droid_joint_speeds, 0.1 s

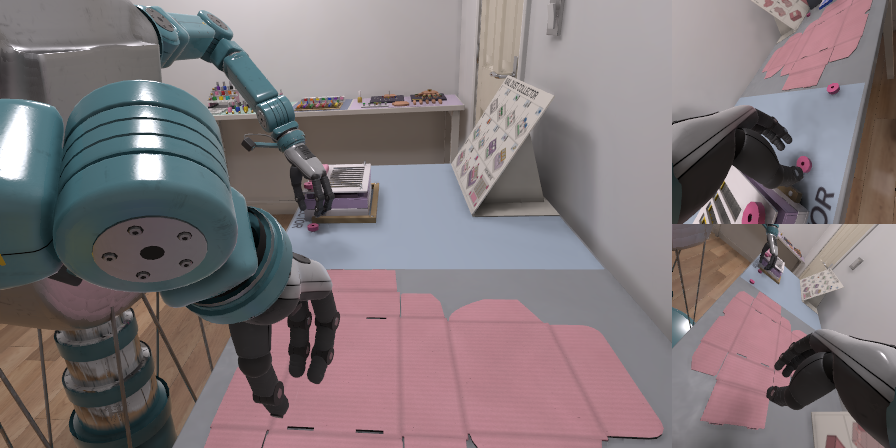R joints 76 79 -77 105 114 -59 -54, 432 -334 166, 0 0 -100, 34 94 0, 26, tips 15 26 124, 24 67 126, 6 67 125. L joints 50 95 -84 130 47 -20 22, 328 332 58, 0 -1 -100, -82 57 -1, 37, tips 15 -20 125, 24 -73 126, 7 -73 126. Torso joints 299. Base. Camera 514 -613 418, -13 91 -39, 99 11 -6

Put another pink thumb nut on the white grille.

[0.00, 0.00, 0.00, 0.00, 0.00, 0.00, 0.00, 0.73, 0.000, 0.000, 0.000, 0.000, 0.000, 0.000, 0.000, 0.000, 0.000, -0.01, -0.03, -0.02, -0.03, -0.07, 0.01, 0.05, 0.61, 0.000, 0.000, 0.000, 0.000, 0.000, 0.000, 0.000, 0.000, 0.000, 0.000, 0.000, 0.000, 0.00]
